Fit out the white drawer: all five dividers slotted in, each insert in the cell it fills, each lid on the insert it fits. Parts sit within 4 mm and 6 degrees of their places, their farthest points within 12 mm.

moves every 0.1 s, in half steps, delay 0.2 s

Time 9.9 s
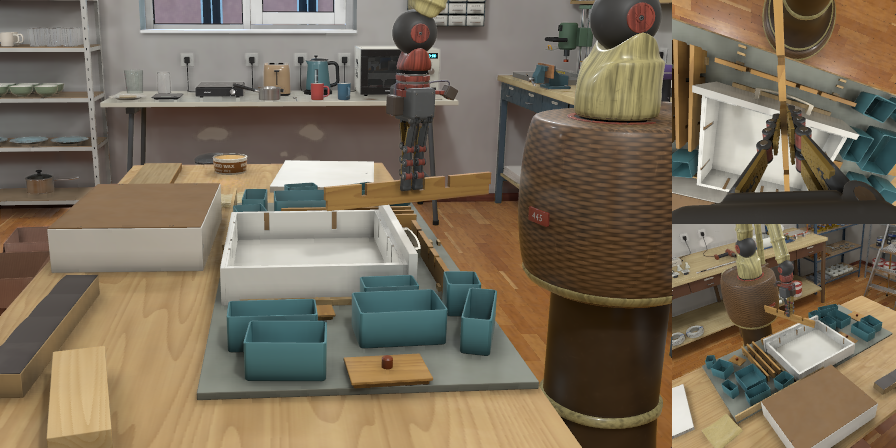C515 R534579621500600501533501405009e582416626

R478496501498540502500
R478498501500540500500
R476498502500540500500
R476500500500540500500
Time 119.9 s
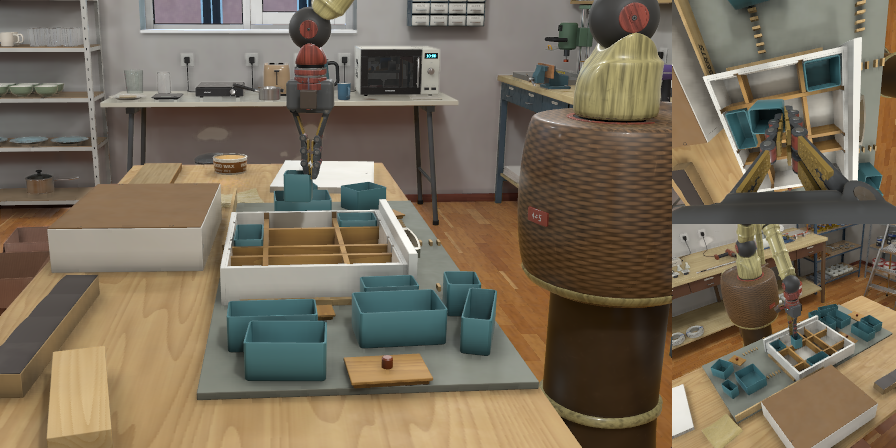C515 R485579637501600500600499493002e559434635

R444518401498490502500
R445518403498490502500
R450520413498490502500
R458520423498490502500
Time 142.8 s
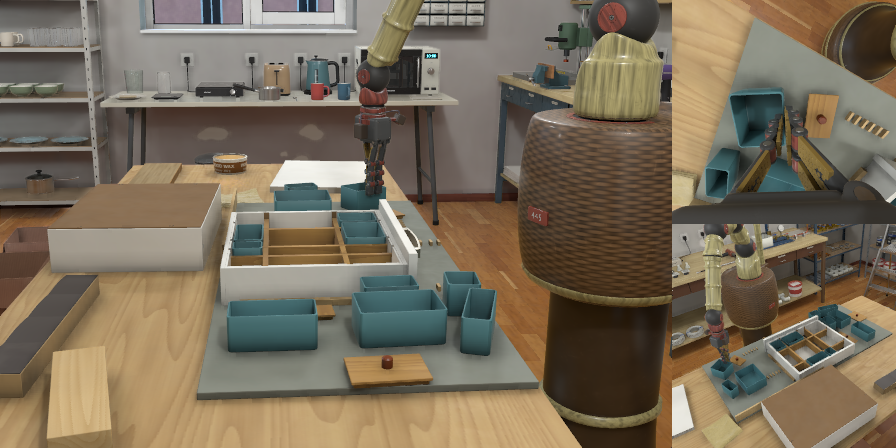C515 R525608730501600500554500416002e570451691

hold
R501480494500504500500
R502460486500510502500
R498442462500522502500
R496438434500532500500
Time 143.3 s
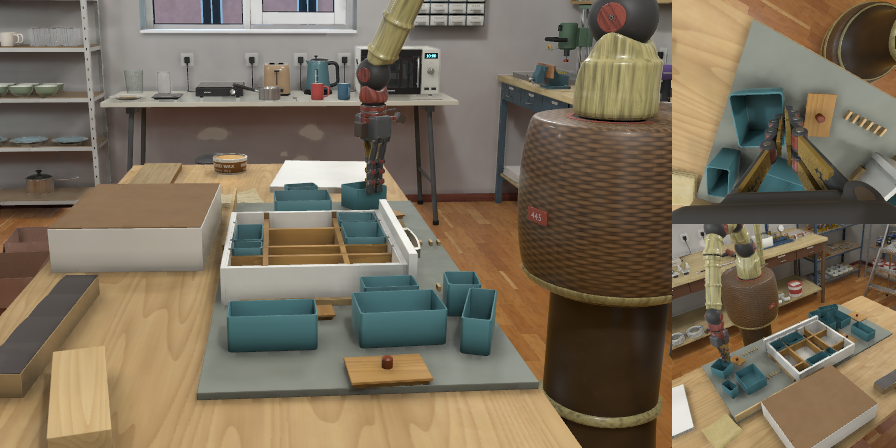C515 R525604729501600500551500414002e571448690

R491440414500538500500
R489448404500540500500
R491456400498540500500
R491458400498540500500
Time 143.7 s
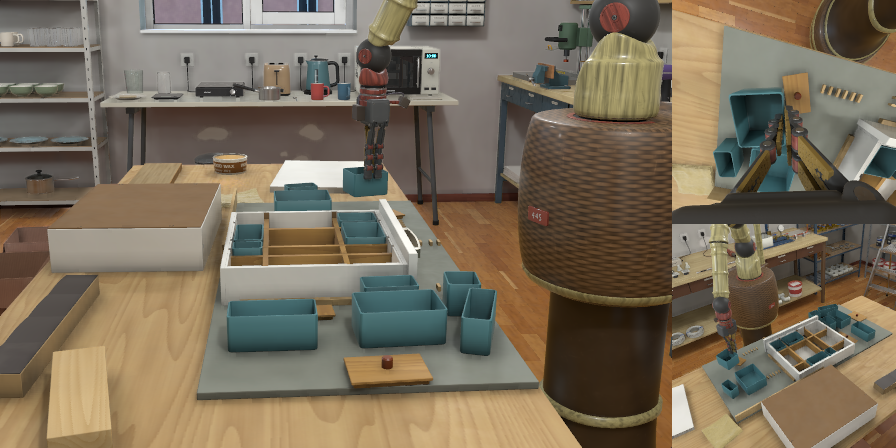C515 R523593714500600501527501404002e573437678

R491460400498540500500
R491464398498540500500
R490466396498540500500
R488468395498540500500
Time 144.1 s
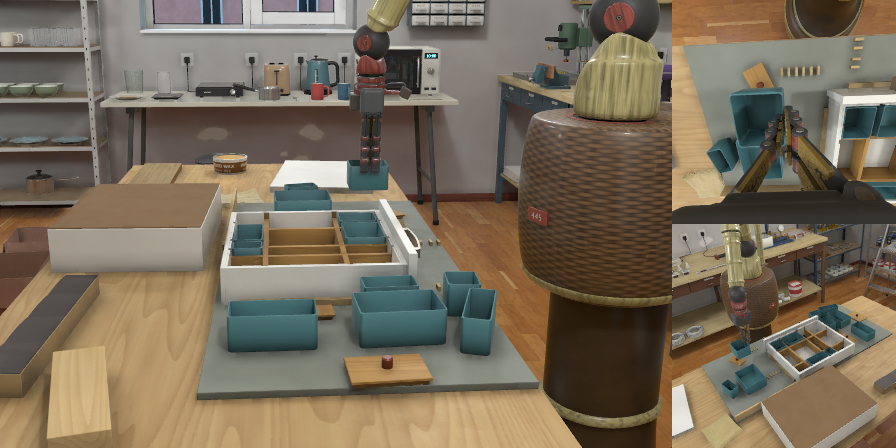C515 R521585693501600501499501400002e574429665

R488470395498540500500
R490474394498540500500
R490474394498540502500
R490476394498540500500
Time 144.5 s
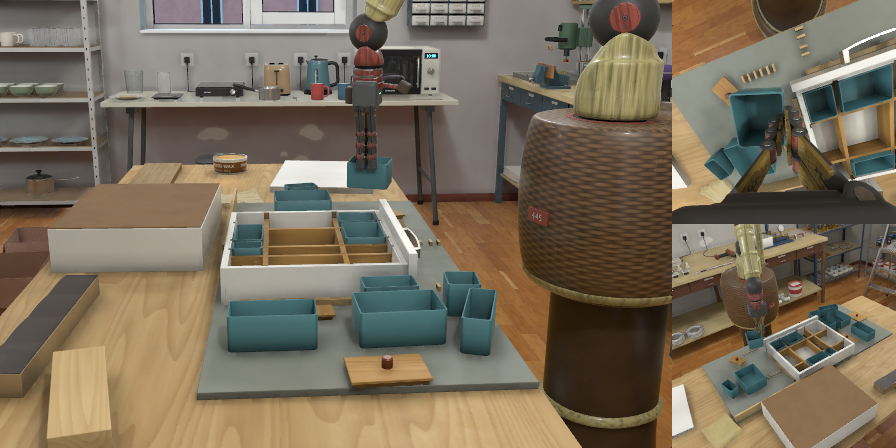C515 R518579671501600502470502404002e575424652

R488476395498540500500
R488480393498540500500
R490482392498540500500
R490484392498542500500
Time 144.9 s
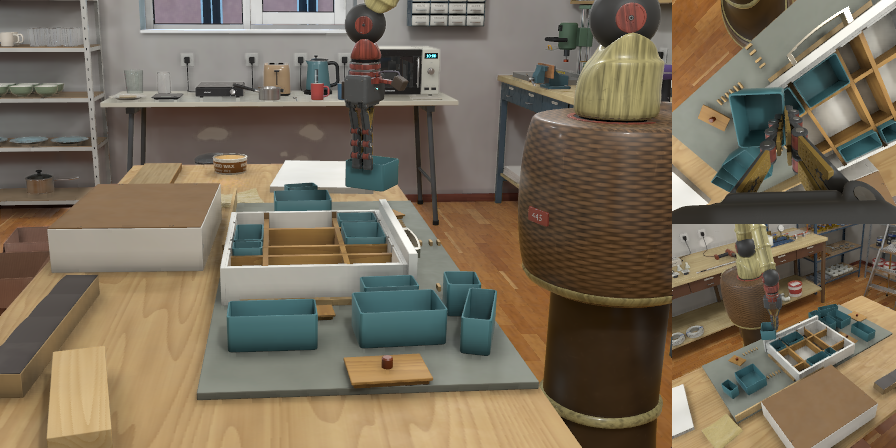C515 R515575650501600502444502417002e576421641

R489486390498542500500
R487490391498540500500
R487494391498540500500
R488496393498540500500
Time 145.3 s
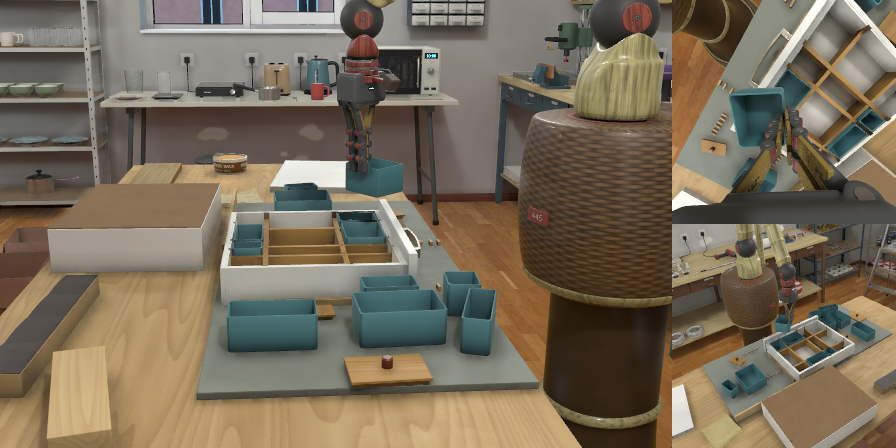C515 R512573628502600502423502437002e576421630

R488502393498540500500
R490510392498540500500
R488520395498540500500
R489530401498540500500
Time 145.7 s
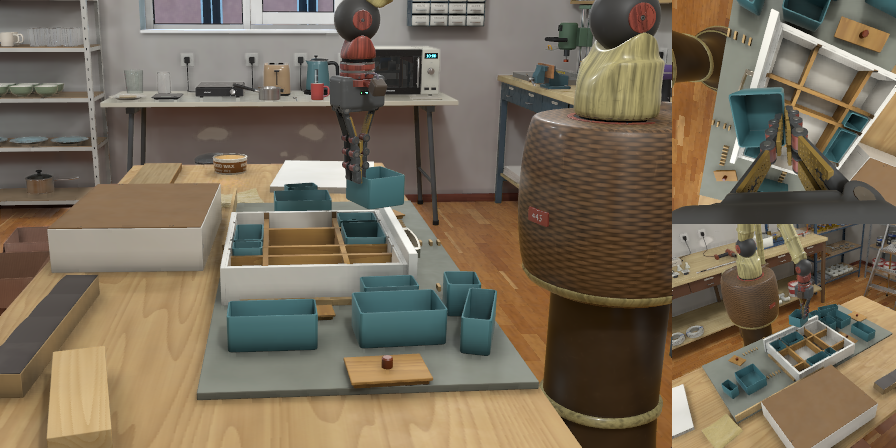C515 R510574605502600502408503461002e574423619

R490544419498536500500
R493554440498532500500
R495548468498524500500
R498534488498516500500
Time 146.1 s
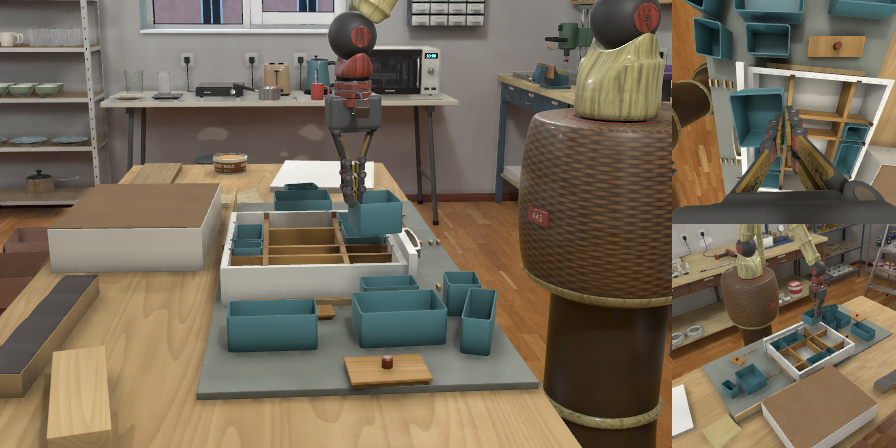C515 R508583588503600501401503486002e568431609

R500516500
hold
hold
hold
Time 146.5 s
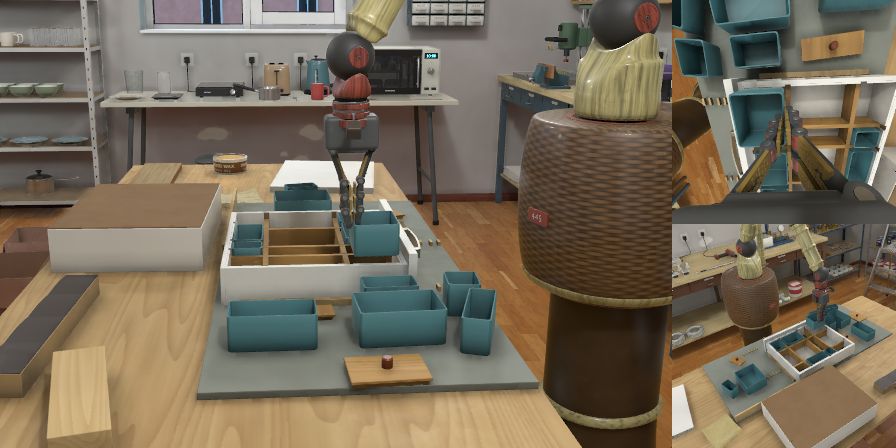C515 R507588586503600500400503494002e566434607

hold
hold
R501498504
R501498506
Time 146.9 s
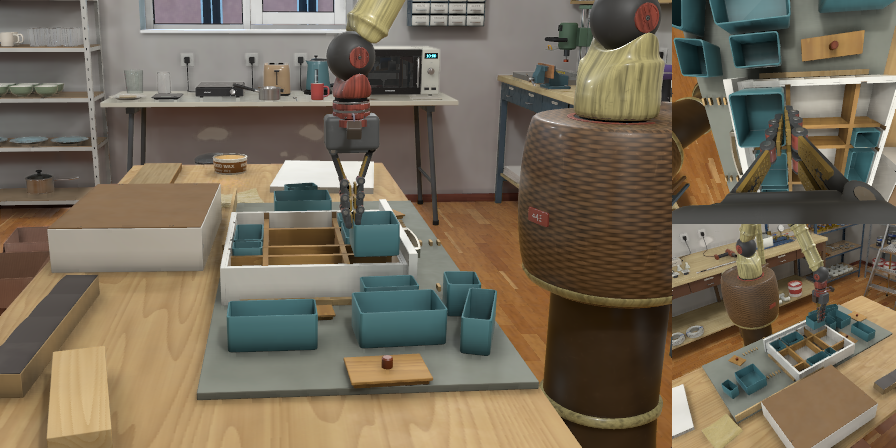C515 R507588586503600500400503493002e566434607

R501498504
hold
hold
hold
hold
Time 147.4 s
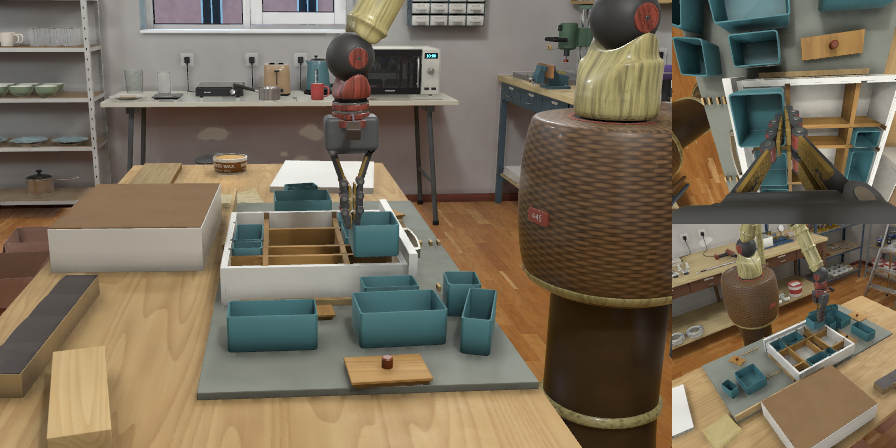C515 R507588587503600500400503493002e565434607

hold
R501502506498502500500
R499508506
R501518506498502500500
R502524502
R504526499
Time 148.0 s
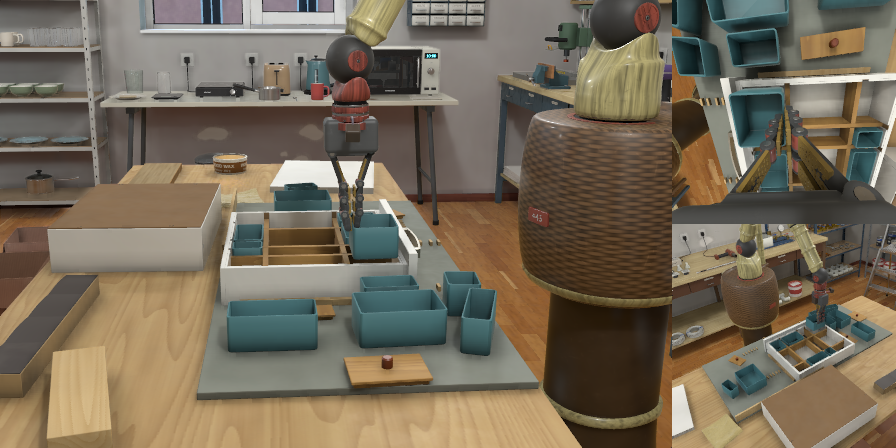C515 R507591587503600500400503495002e564436608

R502522500500500502500
R502512502
R502502502
hold
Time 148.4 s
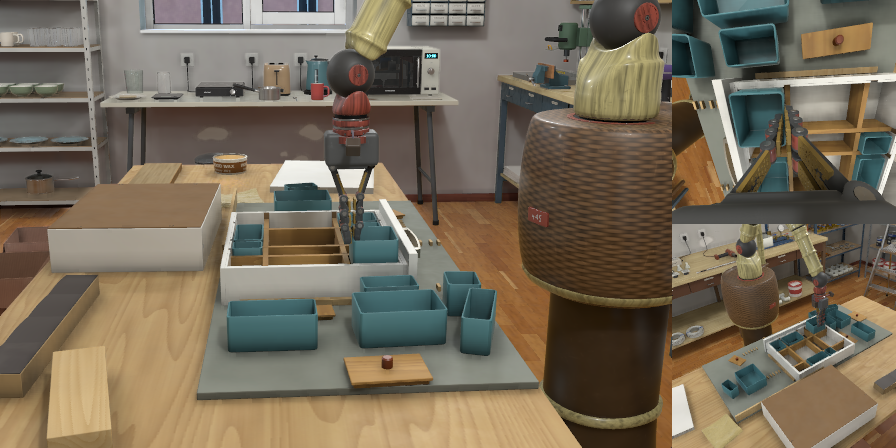C515 R507596587502600500400502495002e562439607

hold
R500510502
R500524502
R503536504
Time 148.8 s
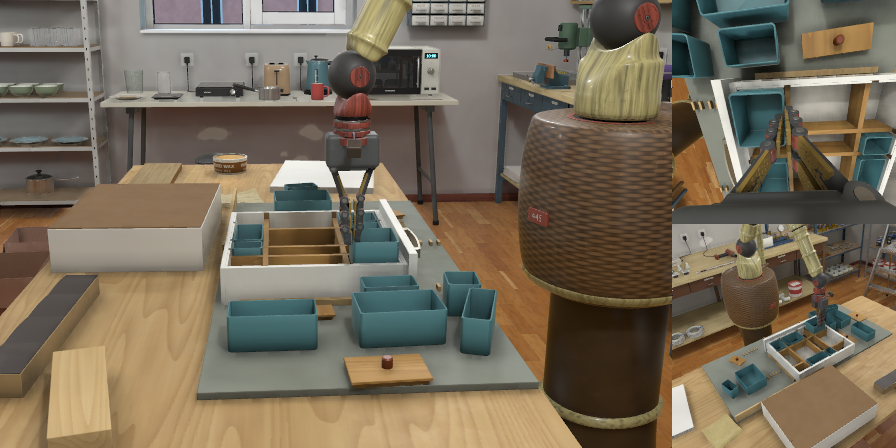C515 R507597587502600500400502495002e562440606

R502536502
R502528502
R502518502
R502508502
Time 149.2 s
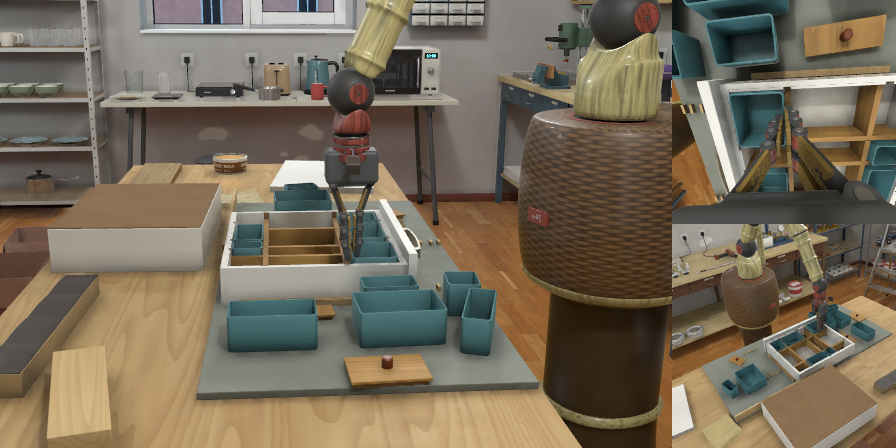C515 R507605587502600500400502495002e559445605

hold
hold
R500498502500500500510
R500498502500500500505
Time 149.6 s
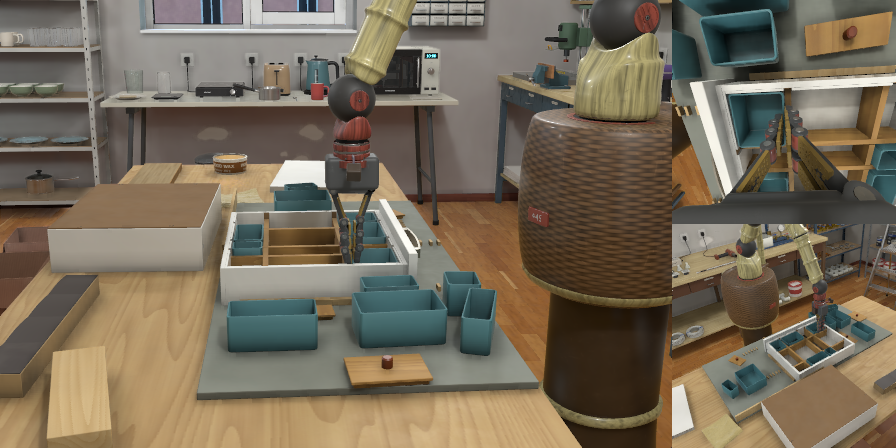C515 R507606587502600500400502495002e558446605

hold
hold
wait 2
R500492502
R500476502
